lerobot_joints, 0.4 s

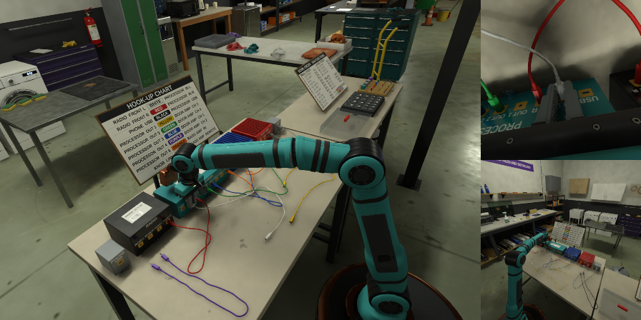R joints -2 14 86 -2 74 20, 824 12 47, 10 -3 -99, 31 95 0, 12. Base. Camera 362 739 815, 27 -78 -57, -96 -29 -5
{"j1.pos": -1.5, "j2.pos": 14.3, "j3.pos": 85.8, "j4.pos": -2.1, "j5.pos": 74.1, "j6.pos": 20.3, "grip.pos": 11, "forward.pos": 0.0, "left.pos": 0.0, "turn_left.pos": 0.0}

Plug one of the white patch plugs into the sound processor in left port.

{"j1.pos": -1.6, "j2.pos": 14.2, "j3.pos": 86.0, "j4.pos": -2.1, "j5.pos": 74.0, "j6.pos": 20.4, "grip.pos": 29, "forward.pos": 0.0, "left.pos": 0.0, "turn_left.pos": 0.0}
